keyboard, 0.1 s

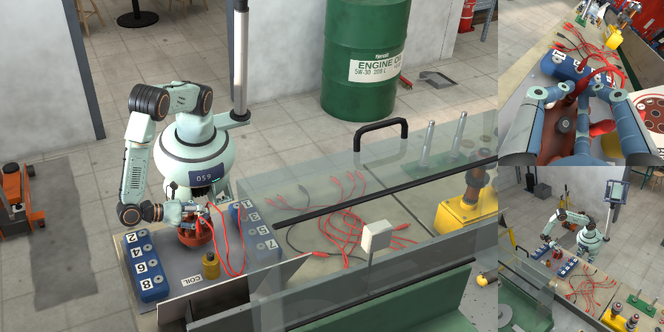R -177 1151 1263, 91 31 29, 30 0 -95, 10, tips 0 -19 147, 8 8 144, -5 7 142. Base. Camera 1280, -2 60 80, 100 3 0

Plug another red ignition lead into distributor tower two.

> d1 f1 w1 x10
